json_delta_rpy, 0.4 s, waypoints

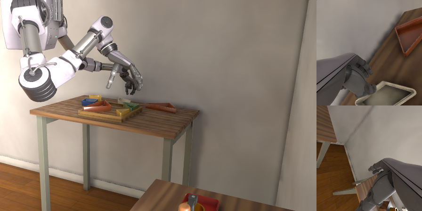R 391 -297 302, -4 -24 -97, 100 2 -4, 96, tips 15 -12 123, 26 105 124, 5 106 125, -16 106 122, -40 102 103. L 491 665 89, -9 -5 -99, -82 -56 10, 26, tips 15 -26 124, 22 -68 125, 5 -67 125, -11 -40 66, -27 -37 59. Base. Camera 332 -1378 489, 18 96 -23, 98 -17 5

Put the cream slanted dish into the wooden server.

{"right": {"position": {"x": -0.1, "y": -0.2, "z": 0.0}, "rotation": {"roll": 0.0, "pitch": 0.1, "yaw": 0.0}}, "left": {"position": {"x": -0.3, "y": 0.0, "z": -0.2}, "grip": 0.28, "thumb": {"thumb_x": -0.1, "thumb_y": 0.2, "thumb_z": -0.2}, "index": {"index_x": -0.3, "index_y": 0.1, "index_z": -0.1}, "middle": {"middle_x": 0.0, "middle_y": 0.5, "middle_z": 0.2}, "ring": {"ring_x": -0.2, "ring_y": 0.1, "ring_z": -0.3}, "little": {"little_x": -0.2, "little_y": 0.1, "little_z": 0.0}}, "base": {"forward": -19.1, "left": 22.8, "turn_left": -1.8}}
